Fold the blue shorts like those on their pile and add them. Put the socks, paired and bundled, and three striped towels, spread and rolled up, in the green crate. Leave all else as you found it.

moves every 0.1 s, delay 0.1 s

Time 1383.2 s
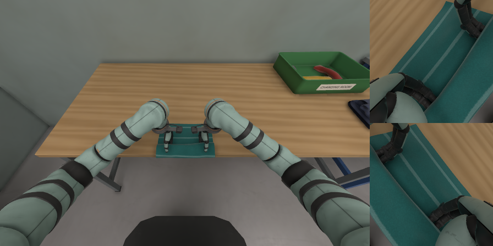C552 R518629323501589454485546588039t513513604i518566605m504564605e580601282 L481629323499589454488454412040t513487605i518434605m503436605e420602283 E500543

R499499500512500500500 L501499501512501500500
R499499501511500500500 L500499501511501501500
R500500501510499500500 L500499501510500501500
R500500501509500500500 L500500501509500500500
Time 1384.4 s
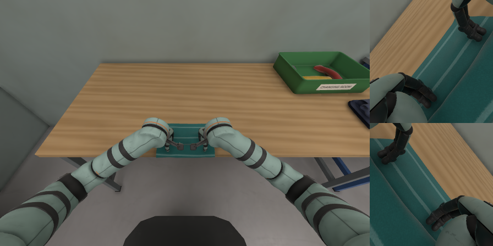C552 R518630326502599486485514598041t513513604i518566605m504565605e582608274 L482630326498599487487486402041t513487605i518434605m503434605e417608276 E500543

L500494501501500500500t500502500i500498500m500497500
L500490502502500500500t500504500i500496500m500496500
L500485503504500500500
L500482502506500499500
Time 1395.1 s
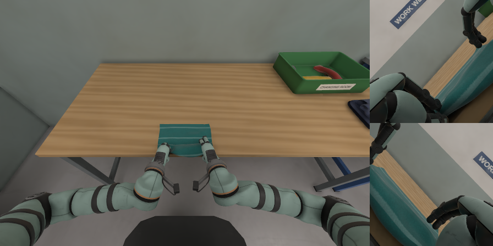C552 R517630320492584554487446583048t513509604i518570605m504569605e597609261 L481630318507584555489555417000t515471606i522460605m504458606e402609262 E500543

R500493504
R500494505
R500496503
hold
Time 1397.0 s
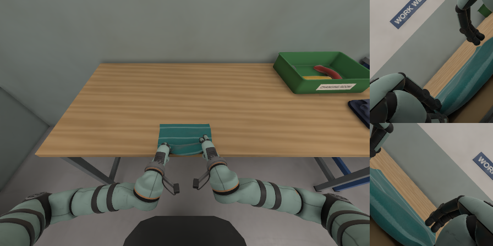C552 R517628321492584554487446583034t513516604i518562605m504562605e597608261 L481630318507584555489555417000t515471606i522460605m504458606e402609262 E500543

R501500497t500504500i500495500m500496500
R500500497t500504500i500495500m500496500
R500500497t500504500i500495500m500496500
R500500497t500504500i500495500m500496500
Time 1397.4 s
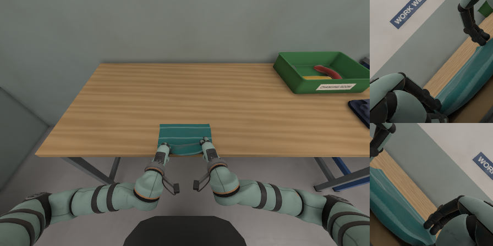C552 R517629320492584554487445583024t513520605i518556605m504558605e597609261 L481630318507584555489555417000t515471606i522460605m504458606e402609262 E500543

R501500497t500504500i500495500m500496500
R501500497t500504500i500495500m500496500
R500501497t500505500i500495500m500496500
R500501497t499505500i500495500m500495500
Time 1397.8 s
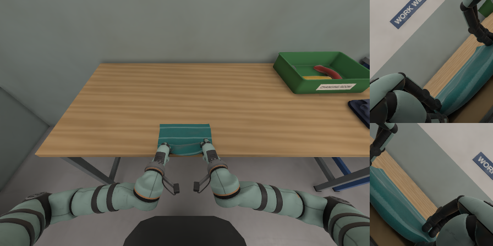C552 R517629319492584554487445583015t513524605i518551605m504553605e597609260 L481630318507584555489555417000t515471606i522460605m504458606e402609262 E500543

R500500497t499505500i500495500m500495500
Rt500505500i500495500m500495500
Rt500505500i500494500m500495500
Rt500506500i500494499m500495500
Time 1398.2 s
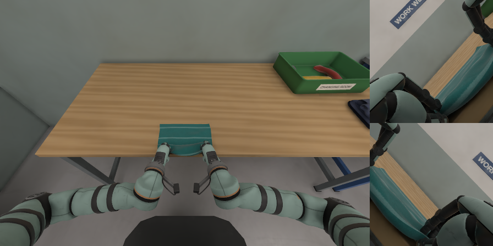C552 R517630318492584554487445583005t513529605i518546606m504547605e597609259 L481630318507584555489555417000t515471606i522460605m504458606e402609262 E500543

Rt500507499i500493498m500495500
Rt500508499m500495500
Rt500504498i499498499m500494499
Rt500506498i499497499m500497498
Rt501513496i498494497m500496497
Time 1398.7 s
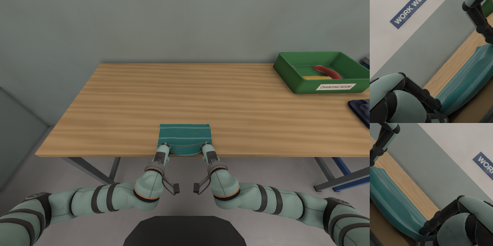C552 R517630318492584554487445583001t513530606i519543606m503544607e597609259 L481630318507584555489555417000t515471606i522460605m504458606e402609262 E500543

Rt501518494i499490496m500495497
Rt502521493i498488495m500493497
hold
hold
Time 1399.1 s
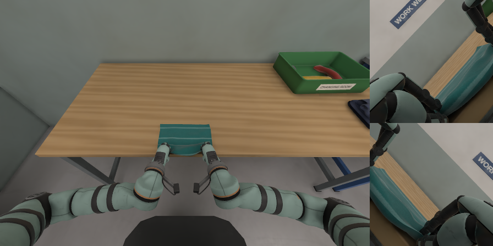C552 R517630318492584554487445583000t512532605i516544606m503543606e597609259 L481630318507584555489555417000t515471606i522460605m504458606e402609262 E500543

hold
hold
R501497496499501500500 L500498496498500500500
R501495491497501499500 L500496491497500500500
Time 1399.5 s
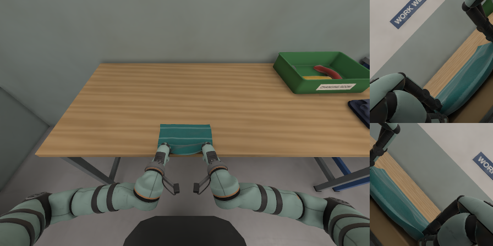C552 R517630318492584554487445583000t511532605i514544606m502542606e597609259 L481630318507584555489555417000t515471606i522460605m504458606e402609262 E500543

R501494488495500499500e500500498 L500494487495500501500e501502497
R501493485494500499500e500501497 L499494485493500501500e502502497
R501494484492500499500e497504495 L500494484492500501500e503505494
R500495485491500499500e495506494 L500495484491500501500e506507493
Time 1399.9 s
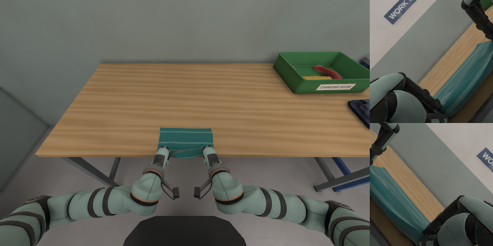C552 R518628312493588547487453587000t511532605i514544606m502542606e597610257 L481628312507588546489547412000t515472606i522460605m505458606e402610261 E500543

R500494489488500498500e491507497 L500494487488499502500e509508494
R500494493485500497500e486508500 L500493492485500502500
R500493496484500497500e482509502 L500493497484500502500
R500493500484501497500e479509504 L500493501484500502500
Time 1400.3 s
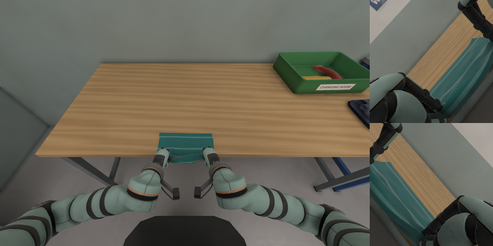C552 R518626308496596528486471595000t511532605i514544606m502542606e593613256 L481626307504596528488528405000t515471606i522460605m505458606e406613258 E500543

R500493506484501498500 L500493506483500502500
R500493511484500498500 L500493511484500502500
R500494512484500498500 L500494513484500502500
R499496513484500498500 L500496513484500502500
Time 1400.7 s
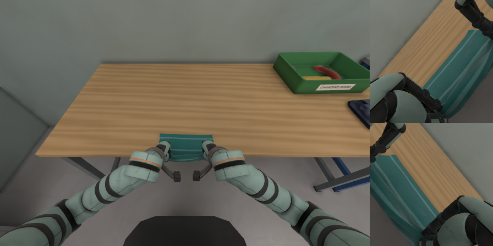C552 R518624310499600504486496599000t511532605i514544606m502542606e583617259 L481624310501600503487503401000t515471606i522460605m505458606e416617260 E500543

R499497513483500499500 L500497513484500501500
R500497512484500499500e478497517 L500498512484500500500e523498515
R500498510484500499500e489491523 L500498511484500500500e513492521
R499499510484500500500e500484528 L500498510484500500500e501485527
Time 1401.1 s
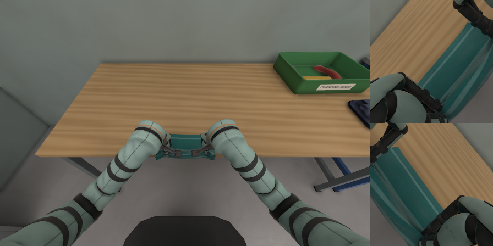C552 R518623315500598478486522597000t511532605i514544606m502542606e571617265 L481623315500597478487478403000t515471606i522460605m505458606e427617265 E500543

R500500509484500500500e509478530 L500500509484499500500e492479529
R500501506484500500500t503519493e513476529 L499501507484499500500e488476528
R500503504484501500500e512476525 L499502505483500500500e488477525
R500504504483501500500e509477522 L500504504483500499500e490478522
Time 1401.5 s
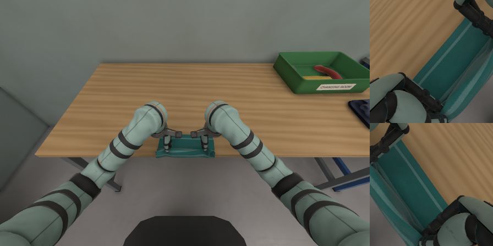C552 R517624318501589455486545588000t512532605i514544606m502542606e574608277 L481624318500589454488455412000t515471606i522461605m505458606e425609277 E500543

R501505505483500500500e505479520 L500505504484499499500e493480519
R501505505484500501500e503481518 L499506505484499499500e497481517
R500506506484501501500e500481517 L499506506484500499500e500482517
R500506507484501501500e496483516 L499506506484500499500e503483515
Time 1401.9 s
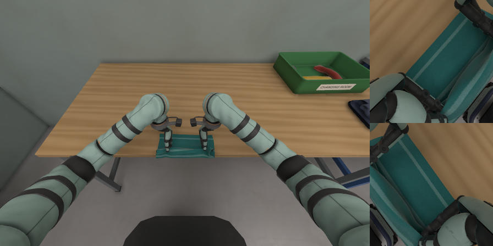C552 R518626320501575433486566574000t512532605i514544606m502542606e577599286 L481627320501574433488434426000t515471606i522461605m505458606e422600286 E500543

R501505505488500501500 L499505505488500499500
R501503503492500500500 L499503503492500499500
L500501501
R500499499
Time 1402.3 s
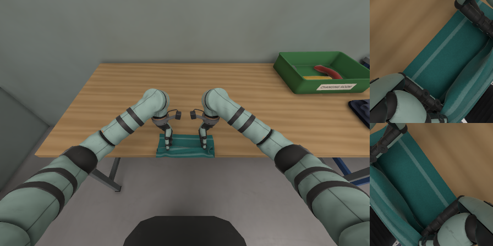C552 R518628322500562422486578561000t512532605i514544606m502542606e575593291 L481628321502562421487422439000t515471606i522461605m505458605e424594290 E500543

L500499498500500500500
hold
L499498499
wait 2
R501498499507500500500m502495497 L501497497508500501500m499505497
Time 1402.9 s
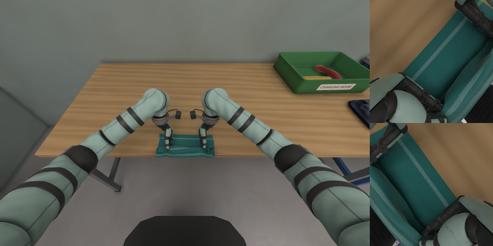C552 R518628322500562422486577562000t512532605i514544606m502542606e575593291 L481628322502562421487422439000t515471606i522461605m505458605e424594291 E500543

R501498499515499500500t502510496i503494498m501502499 L502496495516500501500t499488496i496503499m499499499
R500497499518499500500t501494499i503508500m501514500 L501496496518501500500t498504499i497488502m499486501
R500497499517500500500t500482499i503520500m500521500 L500498499517501501500t498514499i497477501m500478500e499514487
R500498500516500499500t500479499i501522499m500518500 L501499500516500501500t498517499i499476500m500482499
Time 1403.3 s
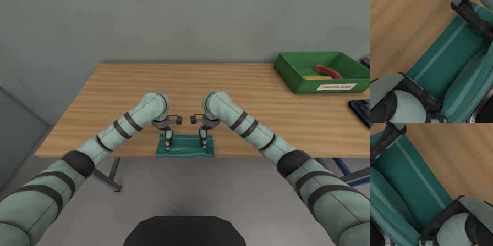C552 R518629322501573432486568572000t513532605i516544606m503543605e577597287 L482628321501573432487432427001t514471605i520460605m503457605e421597287 E500543

R500498501515499499500t500484500m500513500e500513488 L501499500515500501500i499481498m500487499
R499498501514499500500t500493500i500507500 L501498501514501500500t500507500i499490499
R499498500513500500500i500501500 L501498501513501500500t500502500
R499498500512500500500 L500499500513500501500
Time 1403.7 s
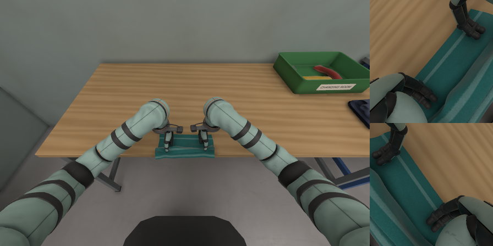C552 R518629324501589454486546588040t513513604i517566605m503565605e578602282 L482628323500589454487454412039t512487604i518435605m503435605e421603282 E500543

R499498501512499500500 L500499500512500501500i500501500
R499499501511499500500 L501499501511500500500
R499500501510500500500 L501499501510500500500
R500500501509500500500 L500499501509500501500
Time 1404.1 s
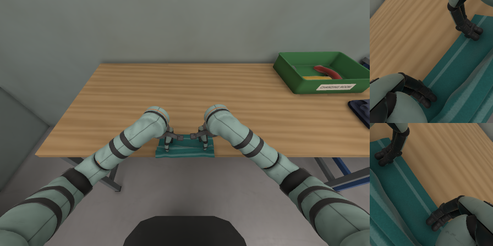C552 R517629325502595469485531594040t513513605i517565605m503566605e579606278 L482629324499595469487469406041t513487604i518434606m503434605e420606279 E500543

R500500501508500499500 L500500501508500501500
R499501501507500499500 L501501501508501500500
R499501500506499500500 L501502501507501500500
R500500500504499500500
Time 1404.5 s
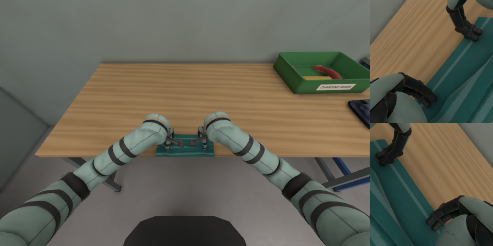C552 R517630327502598482485518597040t513513605i517565605m503566605e580607276 L482629325498599483487483402040t513487604i518435606m503434605e418608276 E500543

R500499500502500500500
R500499499
hold
hold
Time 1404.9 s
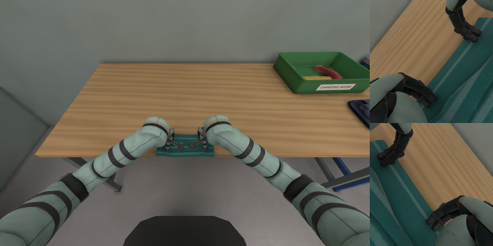C552 R517630327502599486485514598040t513513605i517565605m503566605e581608275 L482630326498599486487486402040t512487604i518435606m503434605e418608276 E500543

hold
L499496500501500500500t501502500i500497499m500497500
L499491502502500500500t501504500i500496499m500496500
L498486503504499499500t501505500i500496500
L498483503506499499500t500503500
L498484499508500499500
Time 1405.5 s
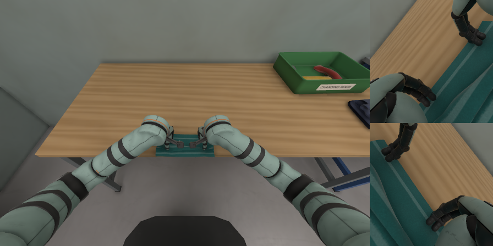C552 R517630327502599486485514598040t513513605i517565605m503566605e581608275 L482627327499599489487489401047t513490604i518431605m503431605e418607276 E500543

L499488495511500499500t499500500
L499492489514500498500
L499496483514500498500
L500497480513500499500
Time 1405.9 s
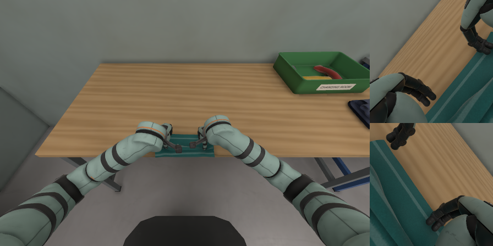C552 R517630327502599486485514598040t513513605i517565605m503566605e581608275 L481622326501600506487506401049t513491604i518430605m503430605e414608273 E500543

L500498480513500499500
L501498480513500498500
L500499481514500498500
L500504485514500498500
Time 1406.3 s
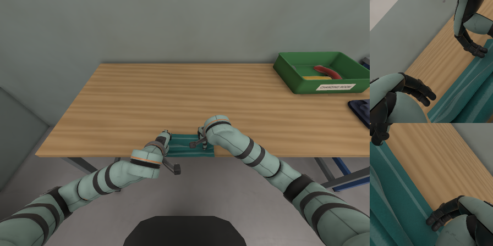C552 R517630327502599486485514598040t513513605i517565605m503566605e581608275 L481621318503597526488526404049t512491604i518430605m503430605e410611266 E500543

L500509489514500498500
L500513491511500499500
L500515494509500499500e490497496
L500517496507500499500
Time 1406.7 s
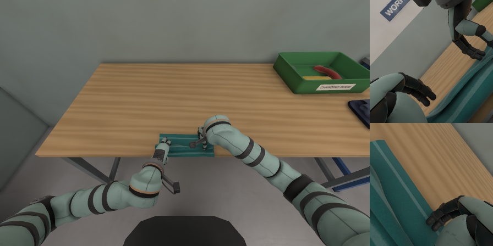C552 R517630327502599486485514598040t513513605i517565605m503566605e581608275 L482625313505589545489545411049t512491604i518430605m503430605e404611260 E500543

L499517497506501499500
L500513498505501499500
L500508498503500500500
L500503499
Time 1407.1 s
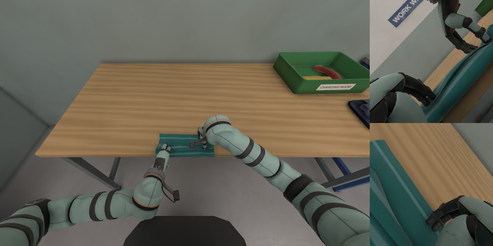C552 R517630327502599486485514598040t513513605i517565605m503566605e581608275 L481632313507584553489554416049t512491604i518430605m503430605e402611258 E500543

hold
hold
L500499503
L500498506
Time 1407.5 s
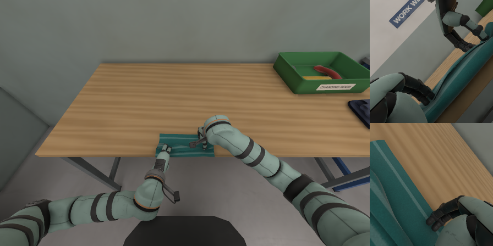C552 R517630327502599486485514598040t513513605i517565605m503566605e581608275 L481633313507584554489554417049t512491604i518430605m503430605e402611258 E500543

L500497507
L500497507501500500500
L500497507
L500497507
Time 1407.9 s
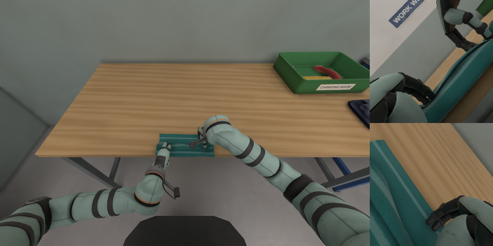C552 R517630327502599486485514598040t513513605i517565605m503566605e581608275 L481632316507584554489555417049t512491604i518430605m503430605e402610260 E500543

L500496506e500496508
L500495505
L500493503
L500491502
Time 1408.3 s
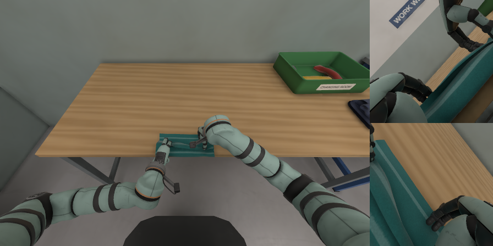C552 R517630327502599486485514598040t513513605i517565605m503566605e581608275 L481631319507584554489555417049t512491604i518430605m503430605e402609262 E500543

L500491502
L500492503
L501494504
L501495505
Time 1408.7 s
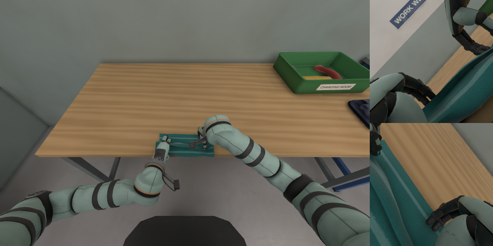C552 R517630327502599486485514598040t513513605i517565605m503566605e581608275 L481628320507584554489555417049t512491604i518430605m503430605e402608263 E500543

hold
hold
hold
hold
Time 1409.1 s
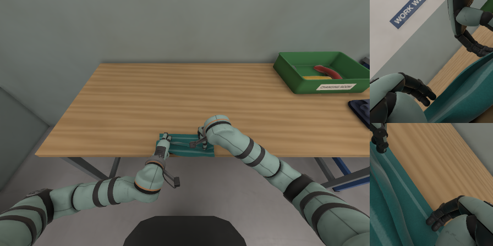C552 R517630327502599486485514598040t513513605i517565605m503566605e581608275 L482627322507584554489555417049t512491604i518430605m503430605e402608264 E500543

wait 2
L500499499t500497500i500503500m500503500
L499500498t500495500i500505500m500505500
L499500497t500495500i500505500
L500500496t500495500i500505500m500505500
L500500496t500496500i500505500m500505500
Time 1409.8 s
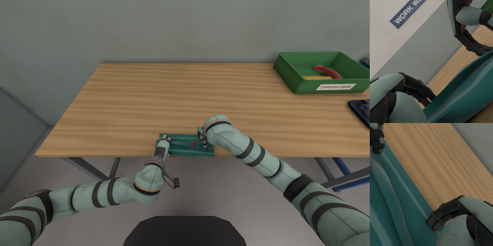C552 R517630327502599486485514598040t513513605i517565605m503566605e581608275 L481627321507584555489555417041t513488604i518434605m503434605e402608264 E500543

L500500497t500496500i500505500
L500500497t500496500i500506500m500504500
L500501497500500499500t500496500i500506500m500504500
L500501497t500496500i500506500m500504500
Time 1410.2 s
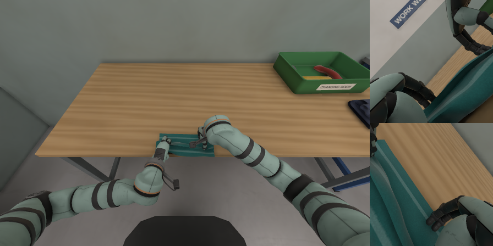C552 R517630327502599486485514598040t513513605i517565605m503566605e581608275 L481628320507584554489555417031t513484604i518440606m503439605e402608263 E500543

L499500497t500496500i500506500m500504500
L499500497t500496500i500506500m500504500
L500500497t500495500i500506500m500504500
L500500497t500495500i500506500m500504500e500498502
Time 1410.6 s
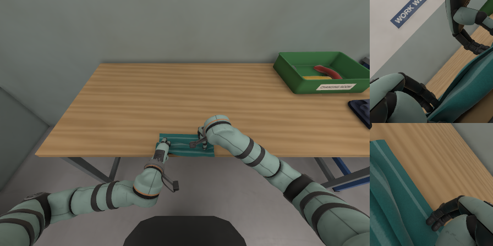C552 R517630327502599486485514598040t513513605i517565605m503566605e581608275 L481629319508584554490555417021t513479605i518447606m503444605e401609262 E500543

L500500497t500495500i500506500m500504501
L500500497t500495500i500507500m500504501
L500501497499500500500t500494500i500507499m500505500
Lt500494500i500508498m500506500
